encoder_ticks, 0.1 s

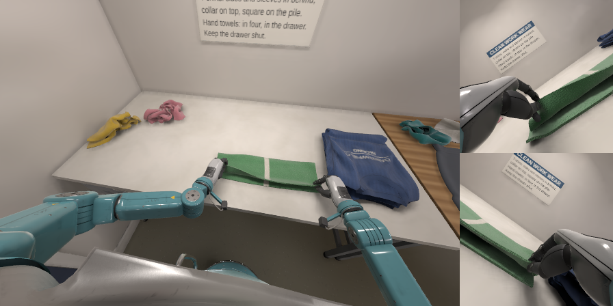R joints -9 28 -6 112 7 -23 27, 478 -272 856, 54 16 -83, 84 -1 54, 0, tips 15 39 125, 21 50 125, 3 49 127. L joints 36 38 -80 109 -40 -61 102, 485 103 858, 58 -18 -80, -81 1 -59, 0, tips 16 -59 118, 22 -68 125, 5 -37 120. Torso joints 342. Base. Head 10 50. Camera 132 13 1393, 63 11 -77, 18 -98 0
1943,2361,1983,3320,2130,1788,2360,0,15,39,125,21,50,125,3,49,127,2461,2481,1139,3290,1594,1349,3207,0,16,-59,118,22,-68,125,5,-37,120,342,0,0,2048,2163,2617

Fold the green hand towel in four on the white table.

1953,2367,1982,3327,2136,1773,2362,0,20,76,104,18,24,112,6,34,118,2480,2484,1130,3300,1618,1341,3201,0,20,-76,107,21,-49,118,6,-35,119,342,0,0,2048,2162,2617
